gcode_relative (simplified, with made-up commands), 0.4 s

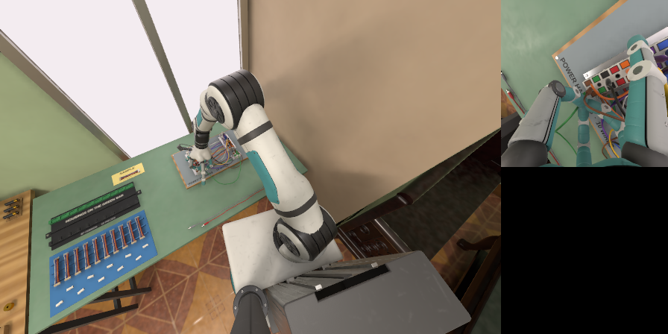R 527 277 57, -22 28 -94, 28 -90 -33, 0, tips 0 -6 131, 95 -31 142, 6 6 131, -7 6 132, -94 -30 142. Base. Camera 9 168 832, 50 -16 -85, -29 -96 0

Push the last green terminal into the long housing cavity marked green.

G91 G1 X-5.6 Y4.5 Z63.5 A-8.8 B-5.2 C0.4 S0.0
M100 (thumb) 0.0 1.2 -0.8
M100 (index) -2.4 1.2 0.8
M100 (middle) -0.3 -1.2 -0.2
M100 (little) 1.9 -0.2 0.3
